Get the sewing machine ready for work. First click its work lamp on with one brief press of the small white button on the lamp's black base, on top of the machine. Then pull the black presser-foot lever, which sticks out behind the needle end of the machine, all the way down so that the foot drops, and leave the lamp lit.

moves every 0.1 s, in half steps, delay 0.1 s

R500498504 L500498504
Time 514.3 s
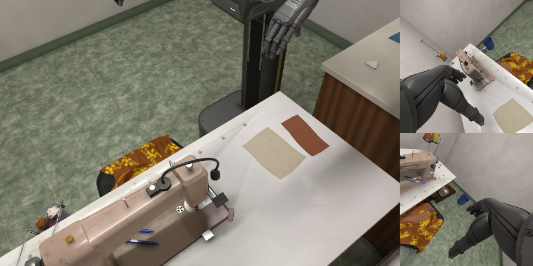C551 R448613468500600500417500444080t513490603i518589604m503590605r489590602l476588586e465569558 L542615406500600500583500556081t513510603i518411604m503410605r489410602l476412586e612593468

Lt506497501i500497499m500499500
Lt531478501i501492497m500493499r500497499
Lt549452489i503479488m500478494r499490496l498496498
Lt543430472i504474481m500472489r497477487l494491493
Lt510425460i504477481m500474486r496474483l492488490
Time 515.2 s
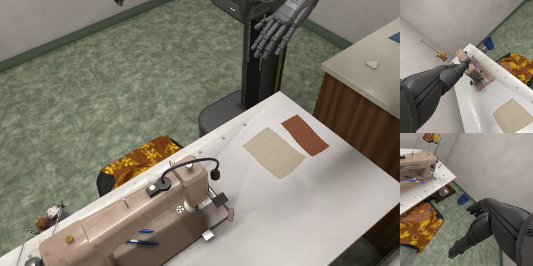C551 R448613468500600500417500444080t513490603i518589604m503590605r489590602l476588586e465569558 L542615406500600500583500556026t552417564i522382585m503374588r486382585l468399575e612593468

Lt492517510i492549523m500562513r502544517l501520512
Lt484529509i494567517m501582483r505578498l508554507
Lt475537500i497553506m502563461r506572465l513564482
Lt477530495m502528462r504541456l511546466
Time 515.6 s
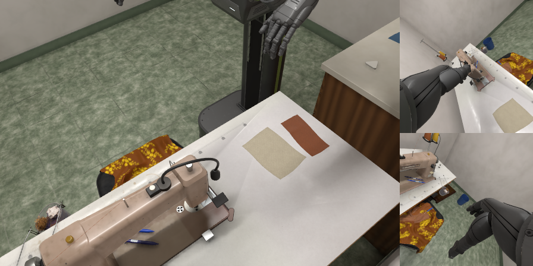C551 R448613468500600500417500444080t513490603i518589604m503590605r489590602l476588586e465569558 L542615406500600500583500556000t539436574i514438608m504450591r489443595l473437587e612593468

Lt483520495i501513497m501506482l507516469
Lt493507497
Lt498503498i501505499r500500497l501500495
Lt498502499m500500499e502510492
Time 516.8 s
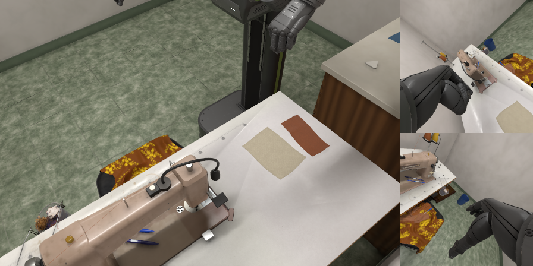C551 R448613468500600500417500444080t513490603i518589604m503590605r489590602l476588586e465569558 L538620399496600497583505555000t518463567i515461604m505463562r491466556l481468550e612602458

L430576415475512531500e485570437
L422576415475512529500
L414568414475504525500
L408560412475494521500
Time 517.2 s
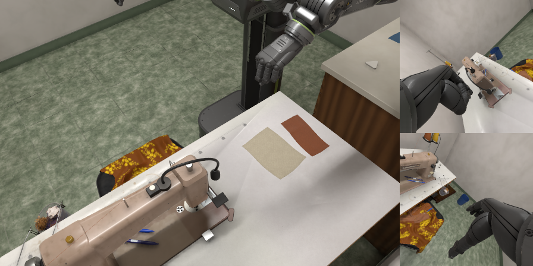C551 R449613468500600500417500444080t513490603i518589604m503590605r489590602l476588586e465569558 L526632385480597486584524548000t518463567i515461604m505463562r491466556l481468550e609613448

R500500504 L402548410475482513500
L396534409476474507500
L402520410480468501500e377662399
L410510412486462497500e342684409
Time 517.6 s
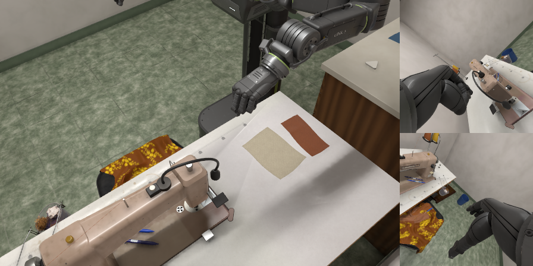C551 R448613468500600500417500444080t513490603i518589604m503590605r489590602l476588586e465569558 L512639372476593474580535549000t518463567i515461604m505463562r491466556l481468550e600620438

L412502412490458492500e313650426
L400494414491456486500
L384488421491454480500
L375488425489454476500
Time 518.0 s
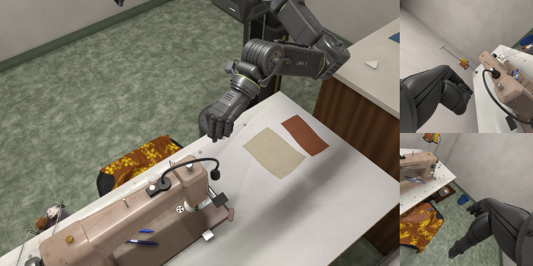C551 R449613468500600500417500444080t513490603i518589604m503590605r489590602l476588586e465569558 L499641356485592465570535563000t518463567i515461604m505463562r491466556l481468550e574645425

L369496434487456475500
L367514446483458475500
L374532464481462477500
L389552489481468481500
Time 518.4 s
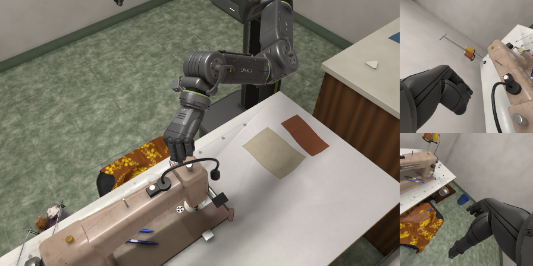C551 R448613468500600500417500444080t513490603i518589604m503590605r489590602l476588586e465569559 L476643342508591459555530578000t518463567i515461604m505463562r491466556l481468550e533640425

L412560508481476485500
L439556517486484491500
L465542518490490494500
L483524513494494498500
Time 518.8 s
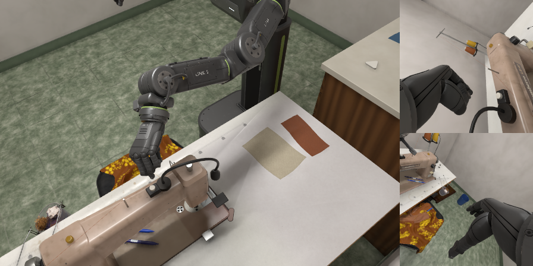C551 R448613468500600500417500444080t513490603i518589604m503590605r489590602l476588586e466569559 L464651342520586454548532582000t518463567i515461604m505463562r491466556l481468550e521639429

hold
hold
hold
hold
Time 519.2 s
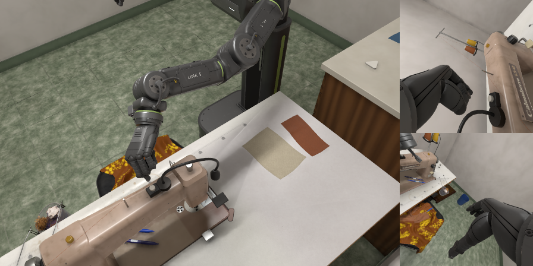C551 R448613468500600500417500444080t513490603i518589604m503590605r489590602l476588586e465569558 L461654343522585452546534582000t518463567i515461604m505463562r491466556l481468550e519641431

hold
hold
L504496506
L504494508
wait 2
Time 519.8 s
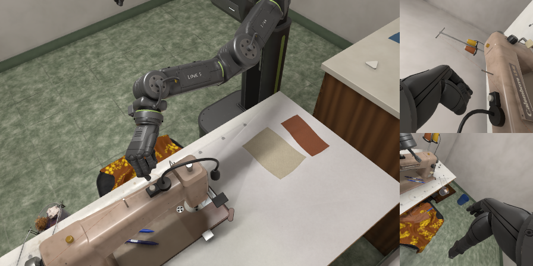C551 R448613468500600500417500444080t513490603i518589604m503590605r489590602l476588586e465569558 L462654343522585452546534582000t518463567i515461604m505463562r491466556l481468550e520641430

hold
hold
L500508504
L500522504
L500540504
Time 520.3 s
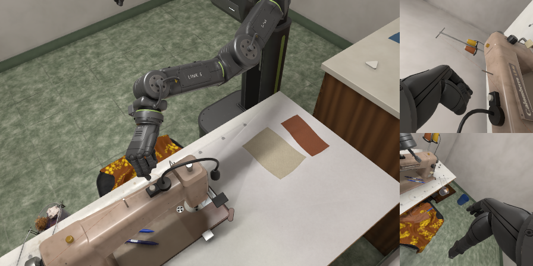C551 R448613468500600500417500444080t513490603i518589604m503590605r489590602l476588586e465569558 L462655343522585453546534582000t518463567i515461604m505463562r491466556l481468550e520641430

L500554504
L500556504
L502552504
L502534504
